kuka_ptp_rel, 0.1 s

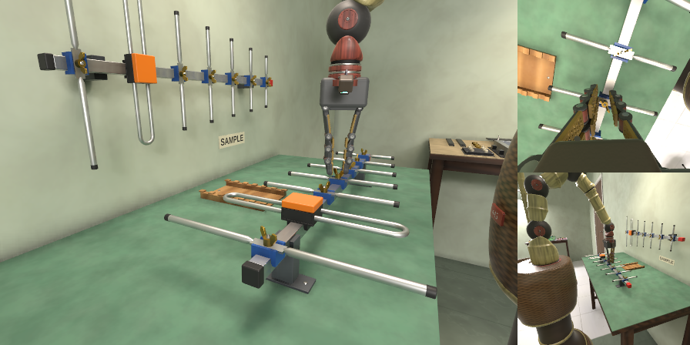R joints -6 8 44 98 0 30 83, 510 53 107, 0 0 -100, -97 -22 0, 20. Torso joints 266. Base. Camera 427 668 246, 39 -88 -26, -92 -40 0

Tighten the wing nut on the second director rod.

PTP_REL {A1 0.28, A2 0.03, A3 -0.06, A4 -0.07, A5 -0.02, A6 0.10, A7 -0.27}
